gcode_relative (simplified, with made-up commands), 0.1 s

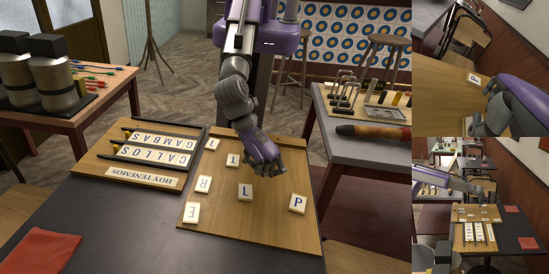R 673 167 71, 0 -1 -100, 45 89 -1, 21, tips 16 20 105, 17 77 105, 6 36 87, -9 32 78, -18 32 70. Base. Camera 1223 161 545, -80 -21 -57, -28 96 3

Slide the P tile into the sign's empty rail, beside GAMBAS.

G91 G1 X4.8 Y22.3 Z-4.3 A0.0 B0.2 C3.9 S21.2
